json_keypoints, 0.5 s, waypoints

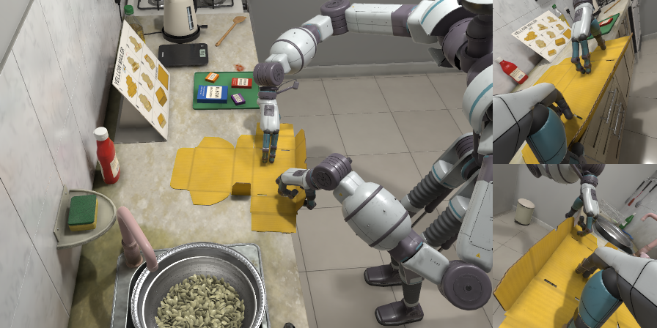R 630 -122 920, 1 3 -100, 15 99 3, 119, tips 21 -14 152, 30 130 154, 6 131 154. L 583 144 924, 0 1 -100, -73 68 1, 32, tips 24 -22 136, 24 -94 138, 9 -55 92. Base. Camera 842 1146 2112, -7 -70 -71, -100 9 1
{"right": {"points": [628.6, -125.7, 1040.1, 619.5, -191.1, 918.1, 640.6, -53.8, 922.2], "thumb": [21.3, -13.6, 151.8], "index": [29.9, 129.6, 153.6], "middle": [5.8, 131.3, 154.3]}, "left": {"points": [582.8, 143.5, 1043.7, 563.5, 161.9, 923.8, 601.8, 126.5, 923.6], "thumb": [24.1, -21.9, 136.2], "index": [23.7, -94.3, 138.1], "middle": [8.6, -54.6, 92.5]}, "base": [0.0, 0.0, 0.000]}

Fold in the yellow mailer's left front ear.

{"right": {"points": [630.1, -124.6, 1029.7, 619.7, -188.6, 909.9, 639.2, -61.3, 909.5], "thumb": [21.3, -5.6, 153.8], "index": [30.0, 129.5, 153.6], "middle": [5.7, 119.2, 156.4]}, "left": {"points": [611.4, 109.7, 1058.0, 599.8, 132.9, 938.0, 623.3, 86.4, 938.0], "thumb": [23.1, -21.5, 136.4], "index": [23.9, -93.8, 138.1], "middle": [8.6, -54.8, 92.0]}}
